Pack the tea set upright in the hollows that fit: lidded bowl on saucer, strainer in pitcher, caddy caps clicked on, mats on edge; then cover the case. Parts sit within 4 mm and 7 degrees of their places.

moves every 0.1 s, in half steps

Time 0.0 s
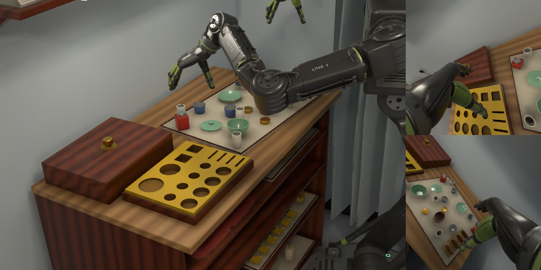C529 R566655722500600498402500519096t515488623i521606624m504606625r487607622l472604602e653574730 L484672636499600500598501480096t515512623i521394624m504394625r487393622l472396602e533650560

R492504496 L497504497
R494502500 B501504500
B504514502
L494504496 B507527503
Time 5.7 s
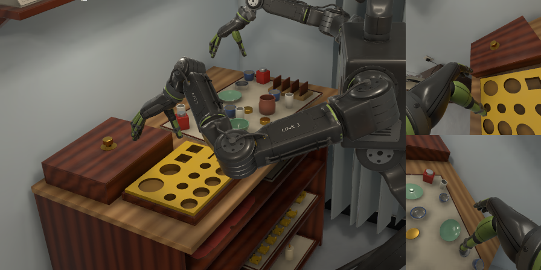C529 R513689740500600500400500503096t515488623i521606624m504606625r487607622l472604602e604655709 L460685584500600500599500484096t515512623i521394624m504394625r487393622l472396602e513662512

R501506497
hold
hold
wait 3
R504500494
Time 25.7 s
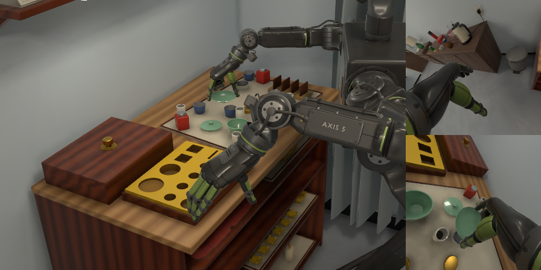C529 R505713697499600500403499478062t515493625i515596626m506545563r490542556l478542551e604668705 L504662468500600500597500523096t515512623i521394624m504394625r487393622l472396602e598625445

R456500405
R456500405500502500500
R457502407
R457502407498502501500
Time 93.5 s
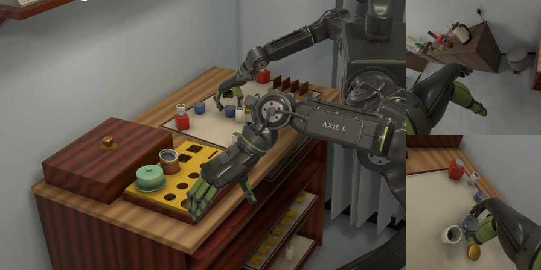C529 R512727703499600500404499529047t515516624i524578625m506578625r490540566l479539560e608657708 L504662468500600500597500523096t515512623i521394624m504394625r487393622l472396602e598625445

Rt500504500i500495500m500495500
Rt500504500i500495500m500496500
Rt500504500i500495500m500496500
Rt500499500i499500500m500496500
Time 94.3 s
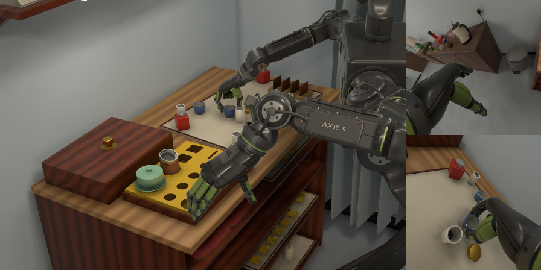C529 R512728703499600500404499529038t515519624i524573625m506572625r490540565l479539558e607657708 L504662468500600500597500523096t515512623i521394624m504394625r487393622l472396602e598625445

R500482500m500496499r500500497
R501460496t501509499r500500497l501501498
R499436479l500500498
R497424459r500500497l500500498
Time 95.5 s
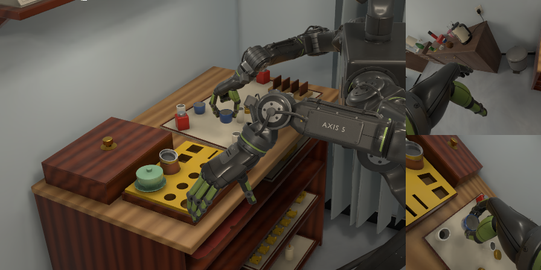C529 R509709655499600500404499528037t516520624i524573625m506571625r490542556l478542551e590669703 L504662468500600500597500523096t515512623i521394624m504394625r487393622l472396602e598625445

R492502391
R492502391i499492499r500502499
R492502393
R492504393e418532428
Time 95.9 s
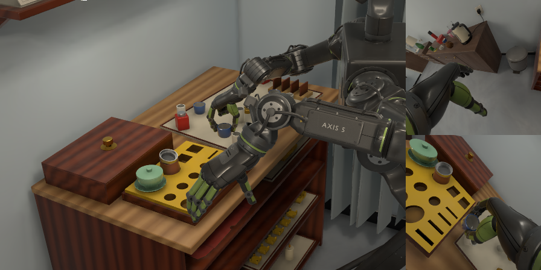C529 R507709634499600500404499528037t515520624i524573625m506572625r490543556l478542551e572681690 L504662468500600500597500523096t515512623i521394624m504394625r487393622l472396602e598625445

R492502393e419526421
R494502392e426522415
R494506399
R494510411t501511498i499493499
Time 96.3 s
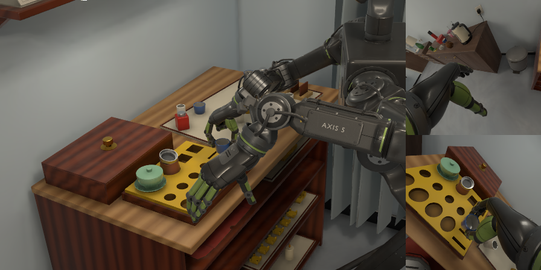C529 R505710607499600500404499528037t515520624i524573625m506572625r490543556l478542551e556686671 L504662468500600500597500523096t515512623i521394624m504394625r487393622l472396602e598625445

R498526435t501510499m500496499
R499538458t500508499i499494499
R500538481
R501530496t501509498m500497499
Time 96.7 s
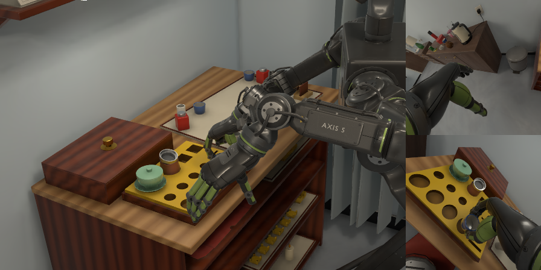C529 R504717599500600500404500528038t515519624i523573626m506572625r490543556l478542551e553690662 L504662468500600500597500523096t515512623i521394624m504394625r487393622l472396602e598625445

R503518501
hold
hold
hold
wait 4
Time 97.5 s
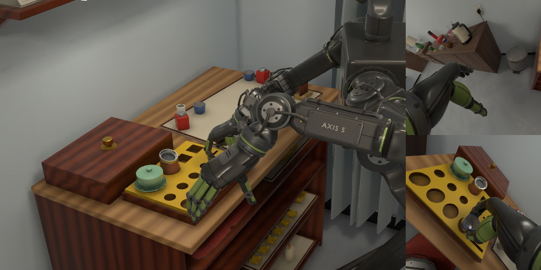C529 R504718599500600500404499528038t515519624i523573626m506572625r490543556l478542551e554691662 L504662468500600500597500523096t515512623i521394624m504394625r487393622l472396602e598625445

hold
R503510501499500503500
R503518501
R503518503
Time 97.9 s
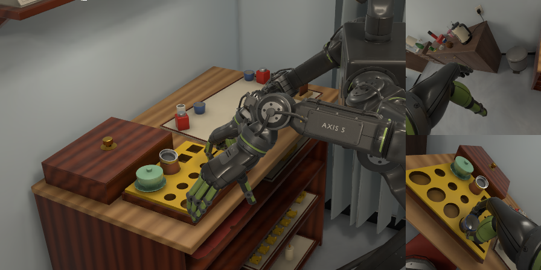C529 R504720599498600500404499528038t515519624i523573626m506572625r490543556l478542551e555692663 L504662468500600500597500523096t515512623i521394624m504394625r487393622l472396602e598625445

R503518503
R503522501498500501500e501500502
R501522502
R501514502
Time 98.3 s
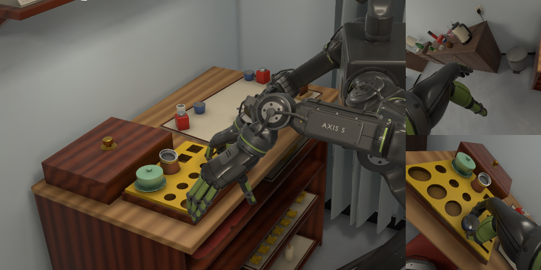C529 R504724599498600499404499528038t515519624i523573625m506572625r490543556l478542551e556693664 L504662468500600500597500523096t515512623i521394624m504394625r487393622l472396602e598625445

hold
Rt501511499m500496499
Rt501512499i499493499m500495499
Rt501510499i500494499m500496499
Rt500503500i500498500m500499500
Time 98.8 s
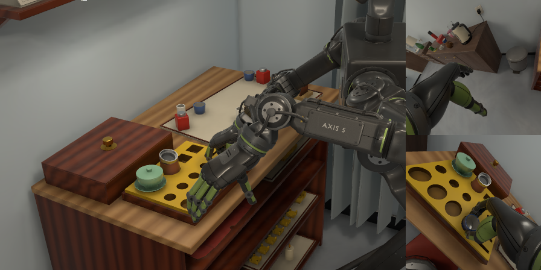C529 R505724599498600499404499528038t515520624i523573626m506572625r490543556l478542551e557693664 L504662468500600500597500523096t515512623i521394624m504394625r487393622l472396602e598625445

Rt500499500i500501500m500501500
Rt500496500i500503500m500503500
Rt500494500i500505500m500505500
Rt500491500i500508500m500508500r500498504l501498502
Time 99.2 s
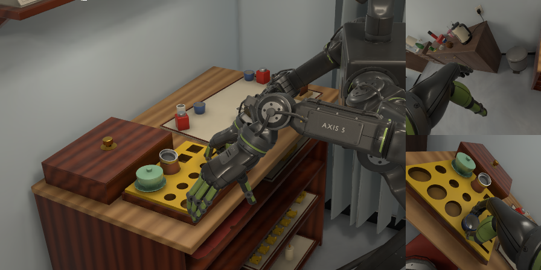C529 R504724599498600499404499528042t515518624i524576626m506575625r490543556l478542551e557693664 L504662468500600500597500523096t515512623i521394624m504394625r487393622l472396602e598625445

Rt500490500i500508499r500499503l501497503
Rt500491500i500506499m500505500r500498506l500498505
R503502501i500501500m500503500r500499504
R503486503i500498500r500500504l500500503
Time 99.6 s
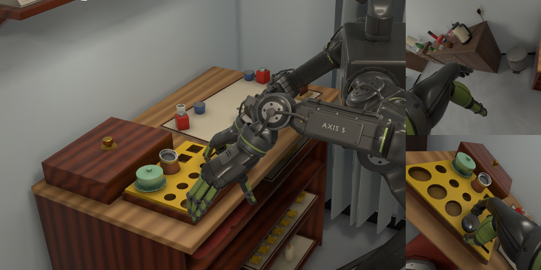C529 R505724599498600499404499528059t515508624i524584625m506581625r490541562l478539556e557693664 L504662468500600500597500523096t515512623i521394624m504394625r487393622l472396602e598625445

R500466506t500501500i500499500m501505500r500500502
R497452524t500502500m500501500r500500502l501500502
R495452548t500503500r500500502
R489472577500498500500r500500502l501500502e516468562
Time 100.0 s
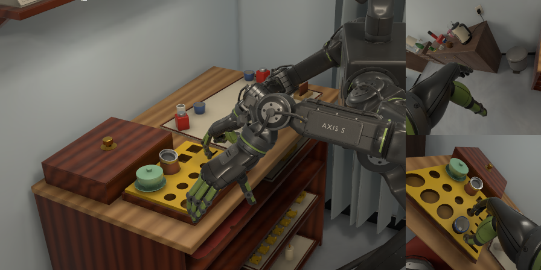C529 R504715604498600499404498528059t515509624i524583625m506584625r490541564l479539558e556689667 L504662468500600500597500523096t515512623i521394624m504394625r487393622l472396602e598625445

R484492598r500499501l500500501e534466577
R484500604500498500500r500499501
R484502604
R484502604500498500500
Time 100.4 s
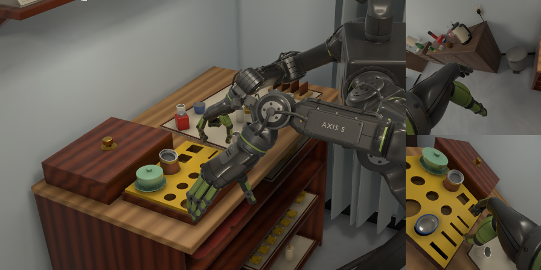C529 R500714627498600499404499526058t515510624i524583625m506584625r490540566l478539559e566683684 L504662468500600500597500523096t515512623i521394624m504394625r487393622l472396602e598625445

R482500605501496502500
R482500605e550458555
R484502606500498500500
R484502606
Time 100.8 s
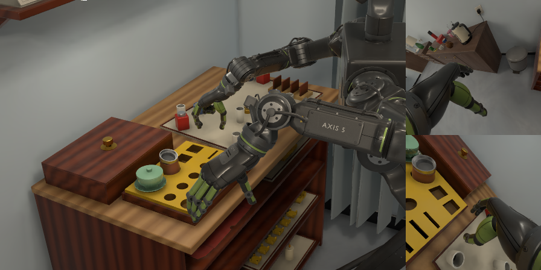C529 R495713650498600500403498524058t515510624i524583625m506584625r490540566l478539559e577675696 L504662468500600500597500523096t515512623i521394624m504394625r487393622l472396602e598625445

R484502604500498500500
R484500604
R484500604501498502500
R484502604
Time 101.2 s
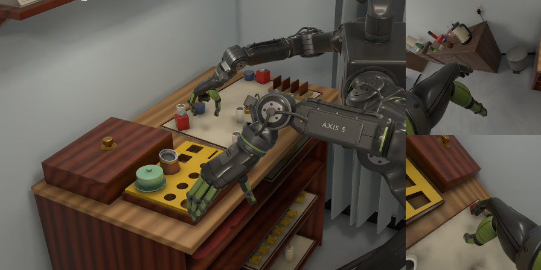C529 R492713670499600500403499523058t515510624i524583625m506584625r490540566l478539559e585669702 L504662468500600500597500523096t515512623i521394624m504394625r487393622l472396602e598625445

R484502604500498500500
R484502604
R484502600501498502500
R485500595e497482505
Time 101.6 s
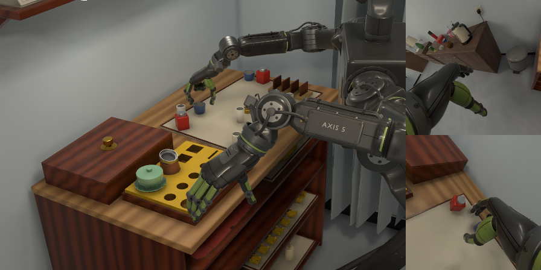C529 R487713695498600500402498521058t515510624i524583625m506584625r490540566l478539559e587666703 L504662468500600500597500523096t515512623i521394624m504394625r487393622l472396602e598625445

R488502586502498499500
R490510571
R493520551
R497522528501500502500
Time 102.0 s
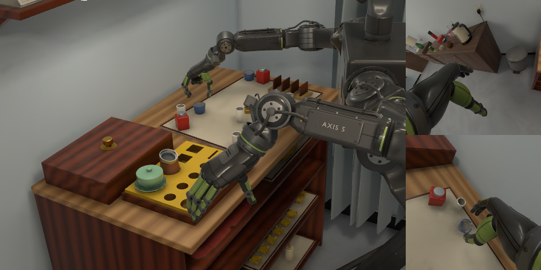C529 R485715710499600500402499520058t515510624i524583625m506584625r490540566l478539559e584665703 L504662468500600500597500523096t515512623i521394624m504394625r487393622l472396602e598625445

R499524511
R501516504
hold
R502502499
hold
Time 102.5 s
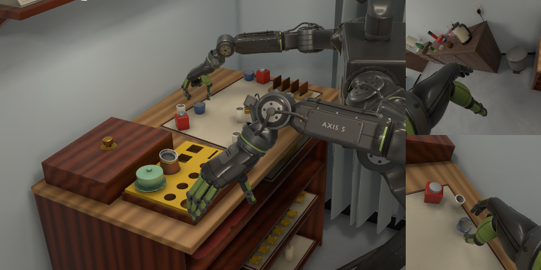C529 R484718713498600501402498520058t515510624i524583625m506584625r490540566l478539559e584666702 L504662468500600500597500523096t515512623i521394624m504394625r487393622l472396602e598625445

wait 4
R501502497
hold
hold
hold
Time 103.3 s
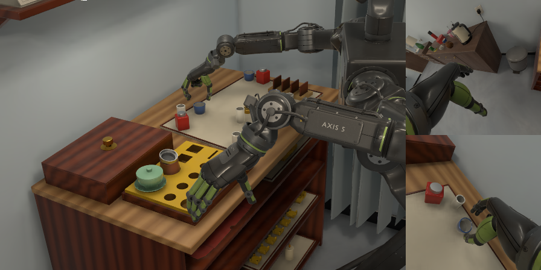C529 R484719713498600501402498520058t515510624i524583625m506584625r490540566l478539559e584666702 L504662468500600500597500523096t515512623i521394624m504394625r487393622l472396602e598625445

R500514500
R500528500
R502534499
R502534499t500506500i500495500m500495500
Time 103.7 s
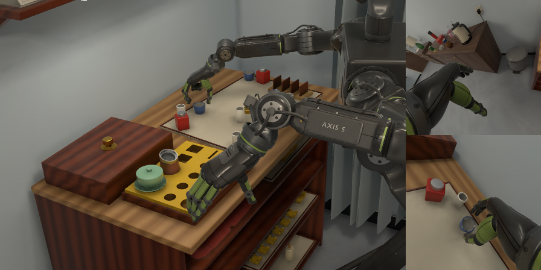C529 R484723713498600501402498520058t515510624i524583625m506584625r490540566l478539559e584668701 L504662468500600500597500523096t515512623i521394624m504394625r487393622l472396602e598625445

R500528500
R500520500i500495500m500495500
R502510499t500504500i500495500m500495500
R502504499i500495500m500495500
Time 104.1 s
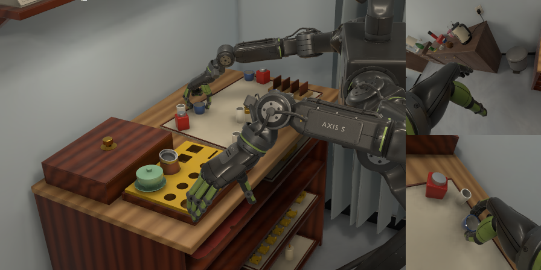C529 R484728712498600500402498520045t515516624i524576625m506577625r490540566l478539559e583670701 L504662468500600500597500523096t515512623i521394624m504394625r487393622l472396602e598625445

Rt500504500i500496500m500495500
R500502500499500498500t500504500i500496500m500495500
Rt500499500i500501500m500495500
Rt500504500i500499500m500499500
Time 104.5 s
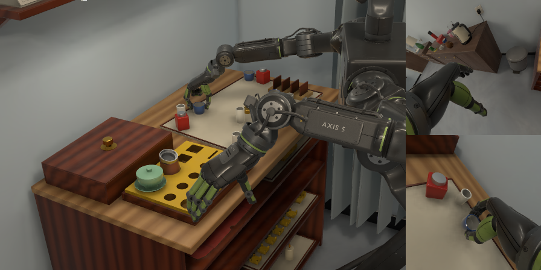C529 R484728712499600500402499520040t515517624i524573625m506572625r490540566l478539559e582670700 L504662468500600500597500523096t515512623i521394624m504394625r487393622l472396602e598625445

Rt501511499i499496500m500497499r500500497l501501498
Rt501516497i499493499m500495498
R503498501r500500497l501500497
R502482499t501515497i499492498m500492498r500500497l500500498
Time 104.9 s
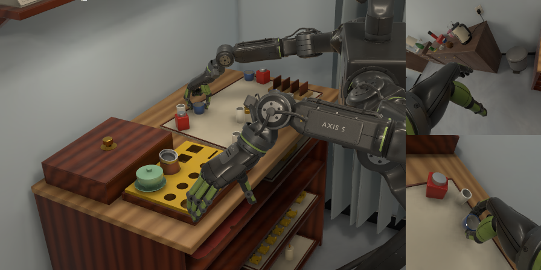C529 R484727712499600500402499520038t515520624i524573625m506573625r490540563l479540557e583670700 L504662468500600500597500523096t515512623i521394624m504394625r487393622l472396602e598625445

R501460496r500500497l500500498
R503440478r500500497l500500498
R507432458r500500497l501501498
R508450428
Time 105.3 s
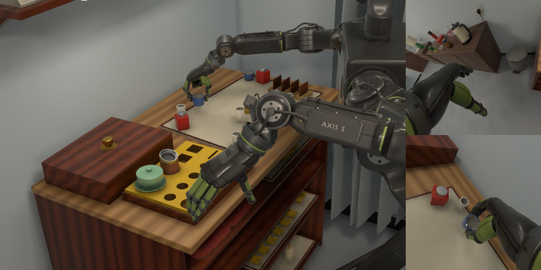C529 R484716707499600500402499520037t515520624i524572625m506572625r490540559l479540554e585666703 L504662468500600500597500523096t515512623i521394624m504394625r487393622l472396602e598625445

R509476406r500501498l500501498
R510494396e498496501
R510500396e492504496
R510502396r499501498l500501498e484514490
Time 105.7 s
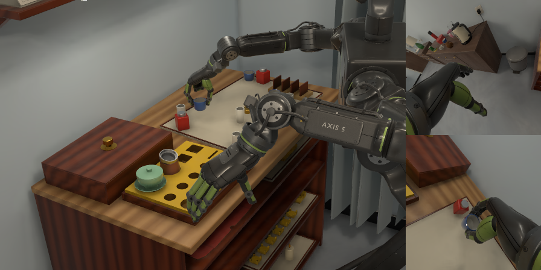C529 R487712686499600501402499520037t515520624i524572625m506572625r490541558l479541552e585666703 L504662468500600500597500523096t515512623i521394624m504394625r487393622l472396602e598625445

R509504394500498500500e477516487
R510502396
R510502396500500500500t500515497r500502499
R512504395
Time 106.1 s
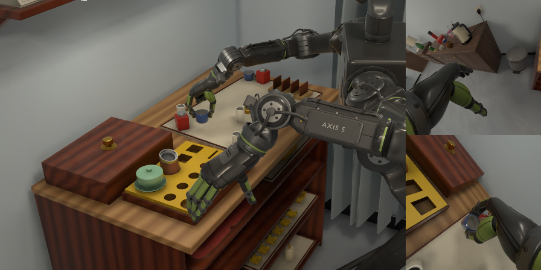C529 R489712662498600501402498520037t515520624i524572625m506572625r490542556l478542551e578671698 L504662468500600500597500523096t515512623i521394624m504394625r487393622l472396602e598625445

R512504395
R510502396
R510502396
R510502396
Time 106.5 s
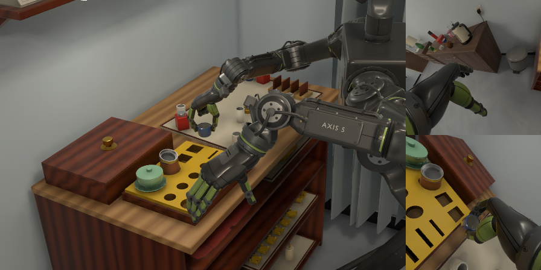C529 R491713638499600501402498520037t514520624i524572625m506572625r490543555l478542551e568678689 L504662468500600500597500523096t515512623i521394624m504394625r487393622l472396602e598625445

R512502395e443518443
R512502395e444516438
R511502398e444516432
R513502397
